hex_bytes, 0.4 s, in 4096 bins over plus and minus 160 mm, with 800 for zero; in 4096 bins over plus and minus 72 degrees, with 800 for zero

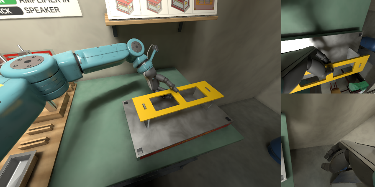R 455 192 227, 0 100 0, 65 0 76, 18, tips 15 31 124, 21 64 126, 4 63 125. L 133 275 288, 83 9 -55, 9 -100 -3, 1, tips 16 -38 124, 21 -53 125, 5 -54 125. Base. Head 0 45. Camera 403, 0 70 71, 100 0 0

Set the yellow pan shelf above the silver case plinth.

800800800800800800CF88008008008008008008008008008017E1804800800800FFF800800800800800800800800800800800800800800
